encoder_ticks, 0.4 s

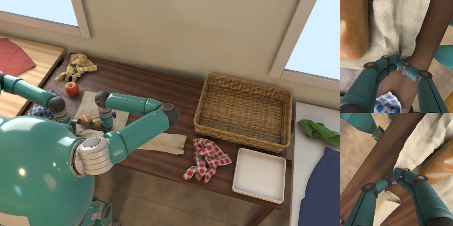R joints 78 52 -77 125 81 -84 43, 307 -112 834, -14 0 -99, 69 71 -10, 0, tips 0 -8 146, 12 3 147, -12 4 148. L joints 70 46 -82 128 -119 83 -75, 287 94 777, 0 -1 -100, -99 -13 0, 0, tips 0 8 145, 12 -4 147, -12 -4 146. Torso joints 466. Base. Camera -326 -588 2050, 56 15 -81, 28 -96 2
2930,2637,1176,3466,2970,1098,2542,0,0,-8,146,12,3,147,-12,4,148,2850,2572,1117,3502,695,2994,1200,0,0,8,145,12,-4,147,-12,-4,146,466,0,0,2048

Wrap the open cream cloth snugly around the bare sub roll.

2930,2637,1176,3465,2971,1098,2541,0,0,1,143,12,-4,144,-12,-4,144,2850,2573,1116,3492,695,2991,1193,0,0,2,143,12,2,145,-12,0,144,466,0,0,2048
